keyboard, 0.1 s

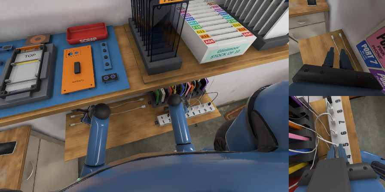R 275 772 360, 52 84 16, 27 1 -96, 15. L -337 672 269, -67 72 18, 26 0 97, 22. Base. Camera 839, 0 86 52, 100 0 0

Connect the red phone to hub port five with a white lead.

R> f3 x15
